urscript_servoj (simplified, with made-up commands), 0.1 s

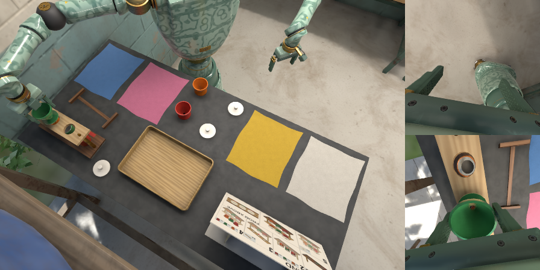R joints 66 96 -64 60 -118 106 -109, 284 -743 218, 1 0 -100, -64 77 0, 76. L joints 40 73 -54 127 98 -101 81, 343 332 85, 0 0 -100, 0 -100 0, 110. Torso joints 342. Base. Camera 935 -290 1035, -37 12 -92, 35 93 -2
right: servoj([1.1476, 1.6734, -1.1114, 1.0513, -2.0647, 1.8486, -1.8937])
right: rq_move(80)
left: servoj([0.6954, 1.2751, -0.9342, 2.2126, 1.7167, -1.7604, 1.4163])
left: rq_move(0)
set_torso([0.342])
set_base([0.000, 0.000, 0.0000])

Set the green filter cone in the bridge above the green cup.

right: servoj([1.1470, 1.6731, -1.1118, 1.0519, -2.0637, 1.8482, -1.8925])
right: rq_move(86)
